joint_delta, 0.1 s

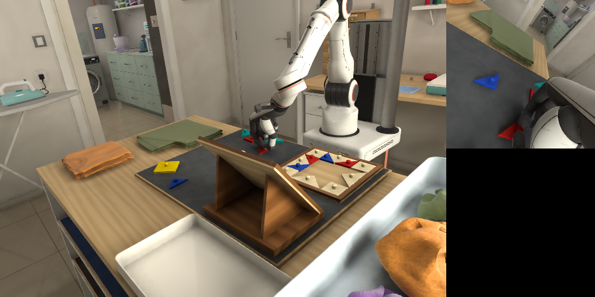R joints -14 10 115 -61 89 103, 504 -24 19, 0 0 -100, -17 -99 0, 1, tips 24 48 155, 26 80 157, 9 62 105, -14 57 94, -31 56 84. Torso joints 372. Base. Camera 1250 775 510, -53 -75 -40, -79 61 -10

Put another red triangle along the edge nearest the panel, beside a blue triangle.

R500500500500499500499t500503499i500499498m500500495r500500496l501501497 B500500500
